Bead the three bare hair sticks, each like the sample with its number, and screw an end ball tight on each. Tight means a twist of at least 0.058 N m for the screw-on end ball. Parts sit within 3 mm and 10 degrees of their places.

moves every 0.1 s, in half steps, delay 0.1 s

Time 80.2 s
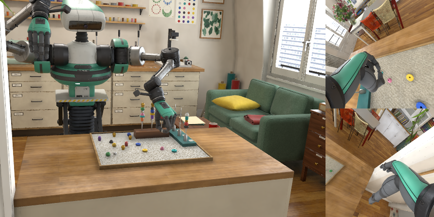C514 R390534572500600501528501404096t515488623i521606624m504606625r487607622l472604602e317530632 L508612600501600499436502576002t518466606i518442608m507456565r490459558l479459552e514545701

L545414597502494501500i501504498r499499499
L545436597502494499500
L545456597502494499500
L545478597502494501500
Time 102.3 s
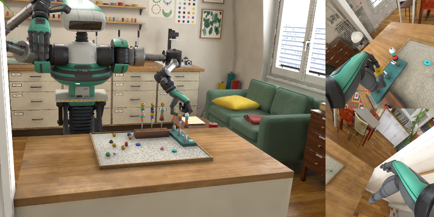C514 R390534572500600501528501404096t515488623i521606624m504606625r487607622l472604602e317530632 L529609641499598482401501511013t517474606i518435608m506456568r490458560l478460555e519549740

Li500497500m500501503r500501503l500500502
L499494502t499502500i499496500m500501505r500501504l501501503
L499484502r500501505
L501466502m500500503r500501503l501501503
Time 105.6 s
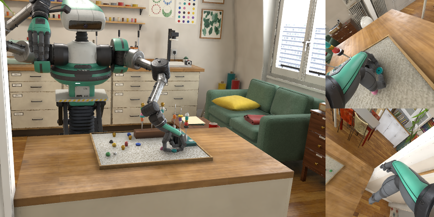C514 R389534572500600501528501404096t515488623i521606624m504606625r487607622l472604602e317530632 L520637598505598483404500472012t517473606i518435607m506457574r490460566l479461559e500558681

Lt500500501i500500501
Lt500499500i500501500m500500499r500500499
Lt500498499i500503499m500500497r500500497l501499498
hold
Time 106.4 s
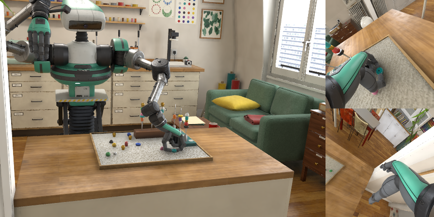C514 R390534572500600501528501404096t515488623i521606624m504606625r487607622l472604602e317530632 L520637598505598483404500472009t518471606i518437607m506457570r490460562l479461556e501558682

L498416509t499500500i501503499r500499498l500499498e501470496
L499400513m500499498e505466503
L501396527500502500500i500503499m500499500l500499500e512460515
L503396547500506500500t500499499e523454531
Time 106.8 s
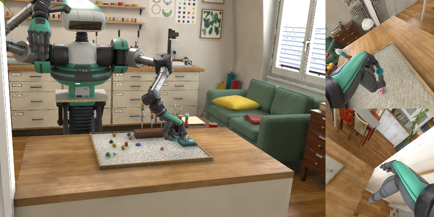C514 R390534572500600501528501404096t515488623i521606624m504606625r487607622l472604602e317530632 L520622599505598483404500472009t517471606i518437608m506457567r490459560l478460554e504550685

L503398570502508499500e535460559
L503404593502510499500t501497499i501505499e540470576
L504416605502512501500i501505498m500500499r500499499l501500499e539480589
L506434610501514502500t500496498m500500498e534486592
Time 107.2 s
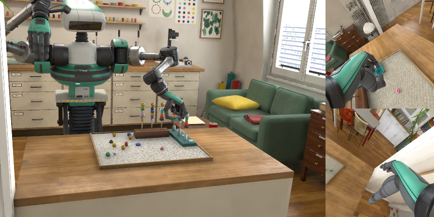C514 R390535572500600501528501404096t515488623i521606624m504606625r487607622l472604602e317530631 L520601611505598482403500477010t517471606i518437608m506456567r490459560l478460554e513542699

L504462613502514501500r500499498l500499498
L504484611502514499500m500500498
L505496609502512499500
L506502610502512499500
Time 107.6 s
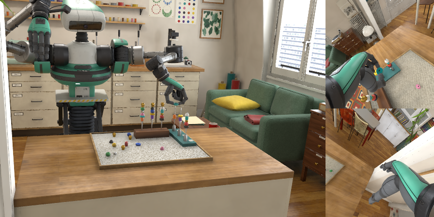C514 R390534572500600501528501404096t515488623i521606624m504606625r487607622l472604602e317530632 L521591633503598482401500487009t518470606i518437608m506456565r490458558l478459552e519542723

L504504605500512500500
L501510595501512502500
L502516574502508501500
L502522551502506499500
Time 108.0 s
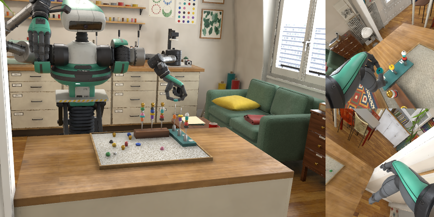C514 R390534572500600501528501404096t515488623i521606624m504606625r487607622l472604602e317530632 L522592653502598482400501495009t518470606i518437608m506456565r490458558l478459552e518550746

L500522529
L500516515t499499499
Li500504498m500500502r500500501l501501501
Lr500500502l501501502
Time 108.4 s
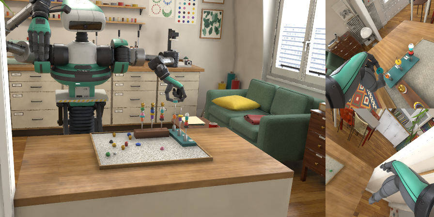C514 R390534572500600501528501404096t515488623i521606624m504606625r487607622l472604602e317530632 L522596660502598482400501498009t518470606i518437608m506456565r490458558l478459552e516552755

Li501504499m500500503
hold
hold
L501502502
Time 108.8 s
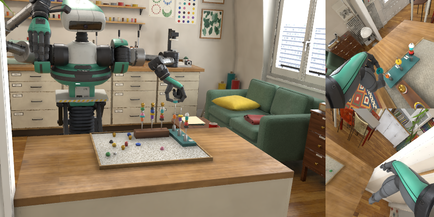C514 R390534572500600501528501404096t515488623i521606624m504606625r487607622l472604602e317530632 L522596660501598482400501498009t517470606i518437608m506456567r490458560l479460554e516552755

L502506501
L501514504501500502500
L501520504
L499524504
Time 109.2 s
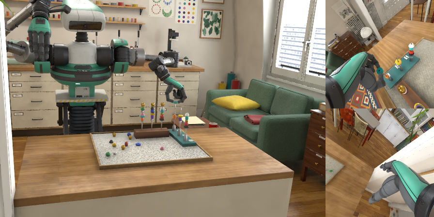C514 R390534572500600501528501404096t515488623i521606624m504606625r487607622l472604602e317530632 L523597660501598483400501498009t517470606i518437608m506456568r490458560l479460554e516552754

L499524502
L499530502
L499538504
L499540504
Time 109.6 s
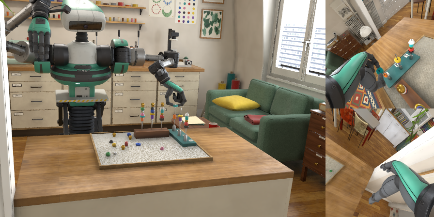C514 R390534572500600501528501404096t515488623i521606624m504606625r487607622l472604602e317530632 L523602659501599483400500498009t517470606i518437608m506456568r490458560l479460554e516552754

L499538504
L501530502
L501522504t500499499i500503498
L499514502t500499500i500501500
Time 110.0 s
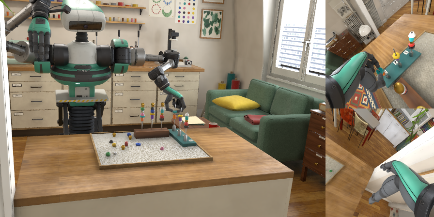C514 R390534572500600501528501404096t515488623i521606624m504606625r487607622l472604602e317530632 L523609659501599483400500498009t517470606i518437608m506456568r490458560l479460554e516552754

L499508504t500501500i500499500
Lt500502500i500499500
Lt500503500i500498500
Lt500503500i500498500
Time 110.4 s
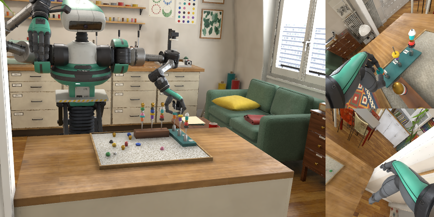C514 R390534572500600501528501404096t515488623i521606624m504606625r487607622l472604602e317530632 L523611659501598483400500498011t517472607i518436609m506456568r490458560l479460554e516552753

Lt500503500i500496500
Lt500501499m500500503r500501503l500500502
L499496502m500501505r500502503
L499488502i500499499r500502504
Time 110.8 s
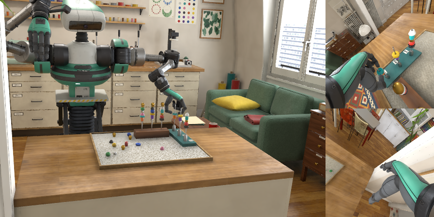C514 R390534572500600501528501404096t515488623i521606624m504606625r487607622l472604602e317530632 L523611659501598483400500498016t517475606i518432609m506456568r490458560l479460555e516552753

L499468502m500500503r500501503l500500502
L499446502i499500499m500500502
L497430497t500500501r500500502l500500502
L494424485500498500500
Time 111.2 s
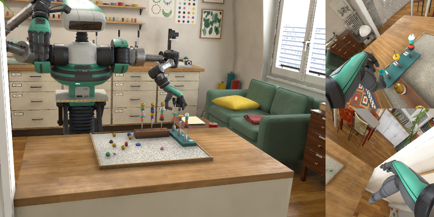C514 R390534572500600501528501404096t515488623i521606624m504606625r487607622l472604602e317530632 L523605659501598483400500498016t517475606i518431608m506456573r490460564l478460557e516552754

L488430464500494500500
L482448441500492500500l501501501
L474474422500490500500e520456370
Re517498495 L471500410500488500500l500501501e509452361
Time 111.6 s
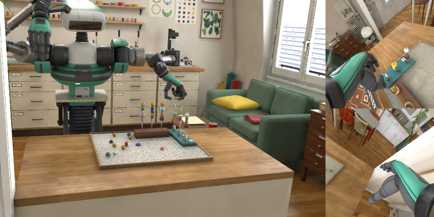C514 R390534572500600501528501404096t515488623i521606624m504606625r487607622l472604602e317530632 L520591653501598482400500494016t517475607i517431607m506457574r490460566l478460559e518549745

L470524407499486498500
L471550409499486498500
L468570407500488500500
L468588407498488501500
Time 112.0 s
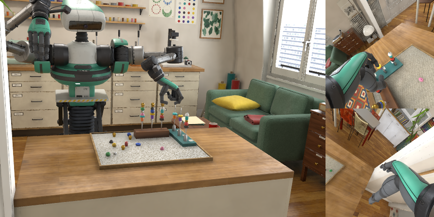C514 R390534572500600501528501404096t515488623i521606624m504606625r487607622l472604602e317530632 L515594633503598483401501485016t517475607i517431607m506457574r490460566l478461559e519542720

L469600409498488501500e452518362
L470604415498488501500
L475598426498490501500
L481590445498492499500
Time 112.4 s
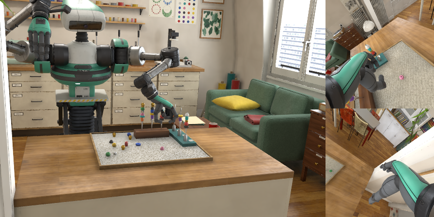C514 R390534572500600501528501404096t515488623i521606624m504606625r487607622l472604602e317530632 L509613614504599484403500477015t517475607i517431607m506457574r490460566l478461559e511544696

L489570466498494499500
L494546487
L499526498
L501512504
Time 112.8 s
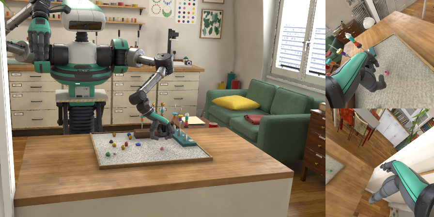C514 R390534572500600501528501404096t515488623i521606624m504606625r487607622l472604602e317530632 L506628605505598483404501472016t517475607i517431607m506457574r490460566l478461559e504552685

L499506504
hold
hold
hold
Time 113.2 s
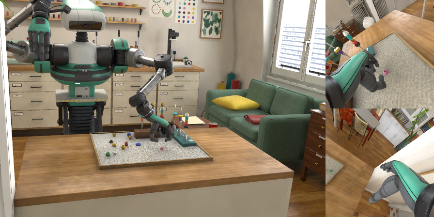C514 R390534572500600501528501404096t515488623i521606624m504606625r487607622l472604602e317530632 L505629605505598483404500472016t517475607i517431607m506457574r490460566l478461559e504552685

L505514496
L508530490501500502500
L506540490
L501538498t500497499i500503500e474522472
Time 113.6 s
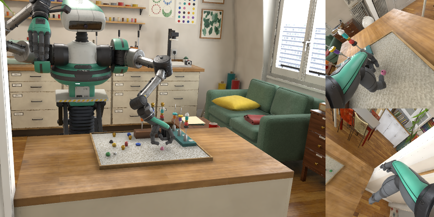C514 R390534572500600501528501404096t515488623i521606624m504606625r487607622l472604602e317530632 L507633603504599483404500472016t517475607i517431607m506457574r490460566l478461559e503554684

L501530502t500495499i500505500
L499518502t500495500
L499510504i500505500
Li500504501
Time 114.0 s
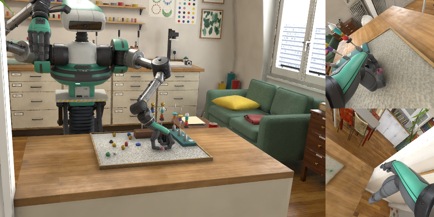C514 R389534572500600501528501404096t515488623i521606624m504606625r487607622l472604602e317530632 L507637602505598483404500472009t517470606i518435607m506457574r490460566l478461559e501556682

Li500504500
Lt500498500i501505500
Lt500497500
Lt500499500i500500501
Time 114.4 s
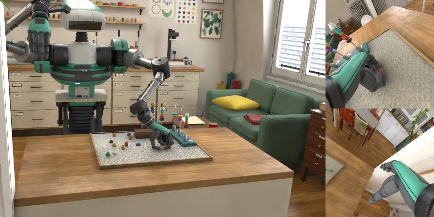C514 R389534572500600501528501404096t515488623i521606624m504606625r487607622l472604602e317530632 L507637602504598483404499472006t518470606i518440607m506457574r490460566l478461559e501556682

Lt500498499i500501499m500500499r500499499l501500499
L500504506t500497499i500502499m500500497r500500497l501500497
L502492506t500497499i500504499
L503472510m500500497r500500497
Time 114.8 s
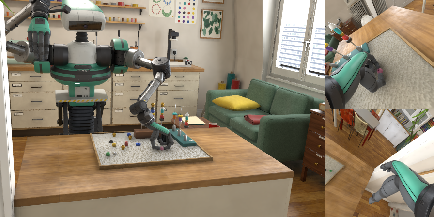C514 R389534572500600501528501404096t515488623i521606624m504606625r487607622l472604602e317530632 L506637603504598483404500472005t518468606i518439607m506457572r490460564l479461558e501556682

L504446513i501504499m500500497r500500497l500500498
L506424528t500499499i501503498m500500497
L510410545r499499498l500499498e526462532
L516402566e535458551
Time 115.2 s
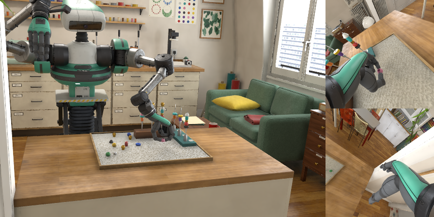C514 R390534572500600501528501404096t515488623i521606624m504606625r487607622l472604602e317530632 L508626606505598483404500472005t518468606i518440608m506457569r491460561l479461555e505552686

L523400585i500503499e540458570
L527400598e539466581
L528402602502500499500t499498499m500499499r500499500e535476588
L526412603i501504498r500499499e528484588
